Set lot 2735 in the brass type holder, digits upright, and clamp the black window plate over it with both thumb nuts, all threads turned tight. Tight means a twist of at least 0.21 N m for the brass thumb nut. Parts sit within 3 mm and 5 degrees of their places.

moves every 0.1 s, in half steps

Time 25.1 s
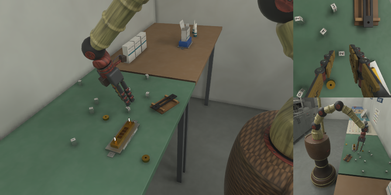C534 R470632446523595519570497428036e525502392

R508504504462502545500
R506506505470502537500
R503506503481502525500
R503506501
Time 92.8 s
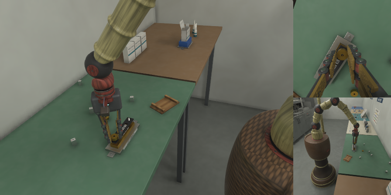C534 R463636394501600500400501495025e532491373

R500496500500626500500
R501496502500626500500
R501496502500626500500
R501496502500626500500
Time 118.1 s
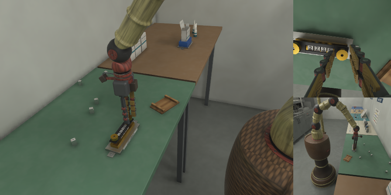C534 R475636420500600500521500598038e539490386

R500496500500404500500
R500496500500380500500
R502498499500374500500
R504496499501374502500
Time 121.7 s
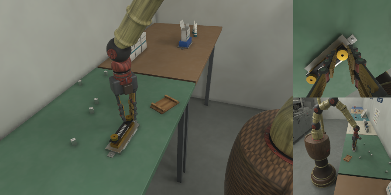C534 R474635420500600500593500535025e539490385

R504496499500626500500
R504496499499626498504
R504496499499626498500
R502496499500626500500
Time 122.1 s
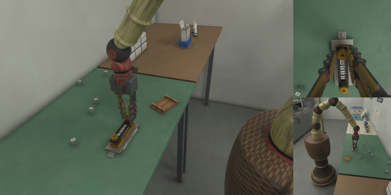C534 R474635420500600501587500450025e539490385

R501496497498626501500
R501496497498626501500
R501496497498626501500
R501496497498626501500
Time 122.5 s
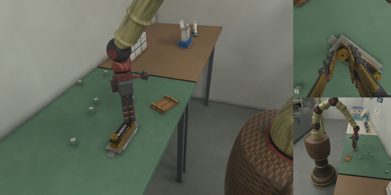C534 R474635420500600501516501401025e539490385

R501496497498628501500
R499496498498628501500
R499496498498626501500
R499496498498626501500
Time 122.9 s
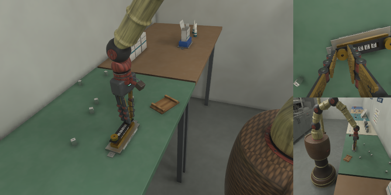C534 R475636420501600501434501425025e538490385

R500496500498626501500
R500496500498626501500
R500496500500626500500
R500496500500626500500
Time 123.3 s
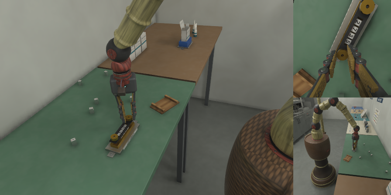C534 R474636420501600500400501504025e538490385

R500496500500626500500
R500496500500626500500
R500496500500626500500
R501496502500626500500
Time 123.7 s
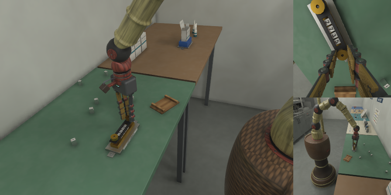C534 R474636420500600500440500580025e538490385

R501496502500628500500
R503496501500628500500
R503496501500618500500
R503496501500576500500
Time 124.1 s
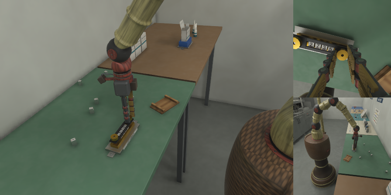C534 R474636420500600500519500598025e539490385

R503496501500532500500
hold
hold
R503496501500498500512
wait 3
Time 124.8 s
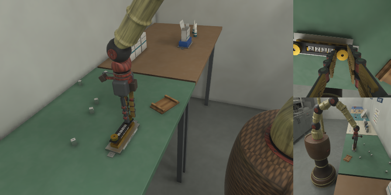C534 R474636420500600500525500597025e539490385

hold
hold
hold
hold
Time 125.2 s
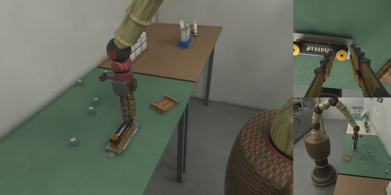C534 R474636420500600500525500597038e539490386

R503496497500492500500
R504498499500452500500
R504498499500406500500
R503498501500380500500
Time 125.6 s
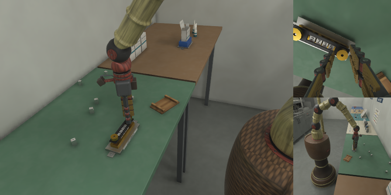C534 R474636420500600500482500598038e538490385

R502496499501374502500
R502496499501374502500
R504496499500374500500
R504496501500374500500
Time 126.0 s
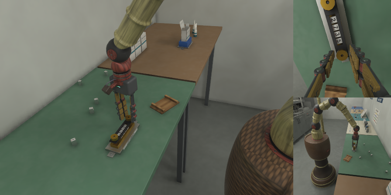C534 R474636420500600500413500548038e538490385

R503496501500374500500
R503496501501374502500
R502496499500374500500
R504496499500374500500
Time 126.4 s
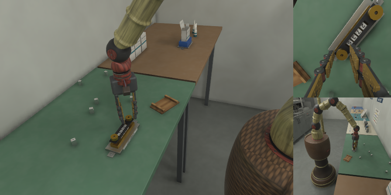C534 R474636420501600500407501463038e538490385

R502496499500374500500
R503496501501374502500
R503496501501374502500
R504496499500374500500
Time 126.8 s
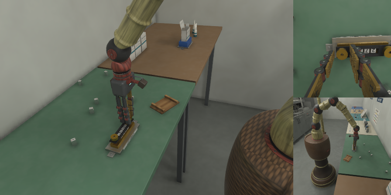C534 R474636420500600500470500405038e539490385

R504498499500374500500
R502498499500374500500
R503496501500374500500
R502496499501374502500
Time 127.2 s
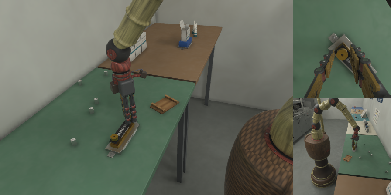C534 R474636420501600500555500417038e538490385

R502496499501376502500
R504496499501376502500
R503496501500374500500
R503496501500374500500
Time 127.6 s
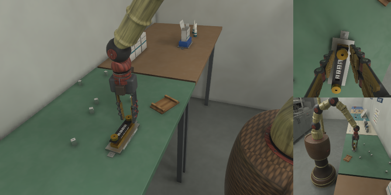C534 R474636420500600500598500479038e539490385

R502498499501374502500
R504496499501374502500
R504496499501382502483
R503496501500422500500
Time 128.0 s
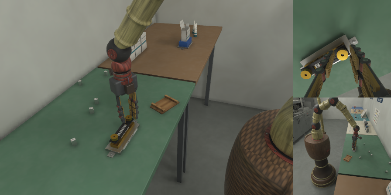C534 R474636420500600500579500561038e539490385

hold
hold
hold
hold
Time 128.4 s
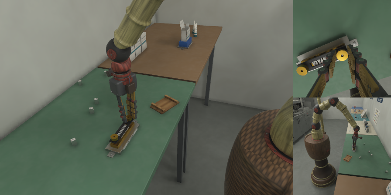C534 R474636420500600500570500571027e538490385

hold
hold
R504496499500508500492
R504496499500548500500
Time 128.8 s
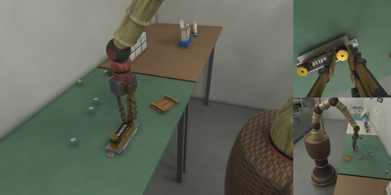C534 R474636420500600500574500568026e538490385

R504496499500594500500
R502496499500620500500
R502496499500626500500
R502496499500626500500
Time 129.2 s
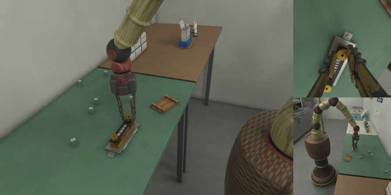C534 R474636420500600500600500492025e539490385

R502496499500626500500
R502496499500626500500
R502496499498626501500
R502496499498626501500
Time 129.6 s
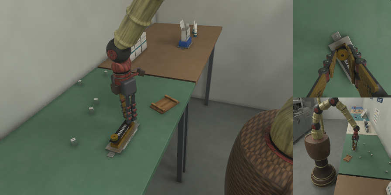C534 R474636420500600501557500418025e538490385

R502496499498626501500
R501496497498626501500
R501496497498626501500
R501496497498626501500
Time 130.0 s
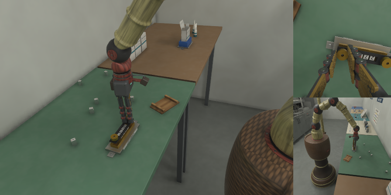C534 R474636420500600501472501404025e538490385

R501496497498626501500
R501496497498626501500
R499496498498626501500
R500496500498628501500
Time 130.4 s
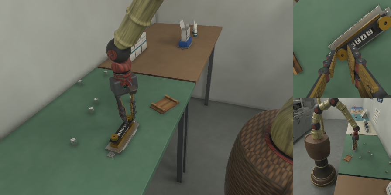C534 R475636420501600500408501461025e538490385

R500496500498628501500
R500496500500626500500
R500496500500626500500
R500496500500626500500
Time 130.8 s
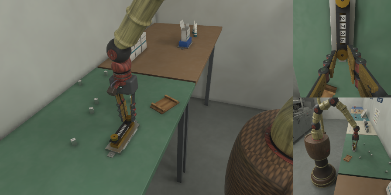C534 R474636420500600500412500547025e538490386

R500496500500626500504
R500496500500626500500
R500496500500626500500
R500496500500626500500
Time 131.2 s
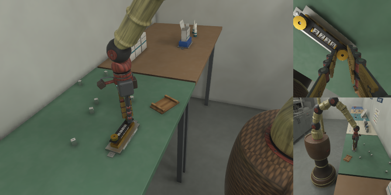C534 R474636420500600500480500598025e538490385

R501496502500618500500
R503496501500578500500
hold
hold
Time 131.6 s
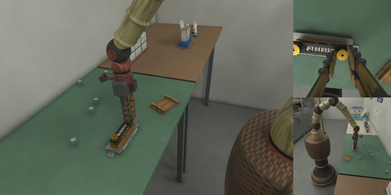C534 R474636420500600500525500597025e538490386

hold
hold
hold
R503496501500500500511
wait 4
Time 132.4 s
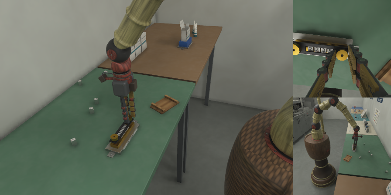C534 R474636420500600500525500597033e538490386

hold
R503496497501474502500
R502496499501426502500
R502496499500390500500
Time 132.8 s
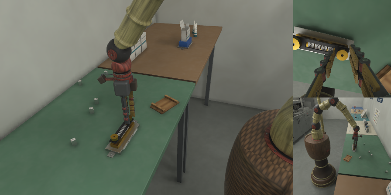C534 R474636420500600500503500600037e539490385

R503496501500376500500
R504496499500374500500
R504496499501374502500
R504498499500374500500
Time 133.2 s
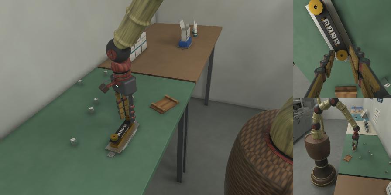C534 R474636420500600500425500566037e538490385

R503498501500374500500
R503496501500374500500
R502496499499374503500
R504496499498374501500
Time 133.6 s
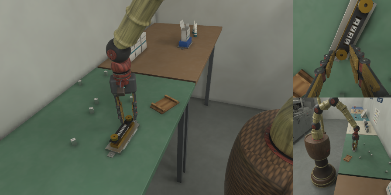C534 R474636420500600500401500484037e538490386

R504496501500374500500
R503496501501374502500
R502496499501374502500
R504496499501374502500
